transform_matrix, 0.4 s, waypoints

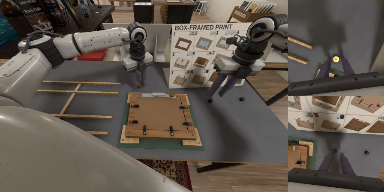R 569 -123 62, 0 0 -100, 41 -91 0, 36. L 506 242 13, 0 0 -100, 82 -58 0, 40. Base. Camera 139 34 421, 58 28 -77, 44 -90 0
right matrix: 0.914 0.406 0.002 0.569 0.406 -0.914 -0.003 -0.123 0.001 0.004 -1.000 0.062; gripper: 0.036
left matrix: 0.578 0.816 -0.004 0.506 0.816 -0.578 -0.001 0.242 -0.003 -0.003 -1.000 0.013; gripper: 0.040
base: 0.000 0.000 0.000

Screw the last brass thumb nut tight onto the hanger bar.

right matrix: 0.914 0.406 0.002 0.569 0.406 -0.914 -0.003 -0.123 0.000 0.004 -1.000 0.062
left gripper: 0.008
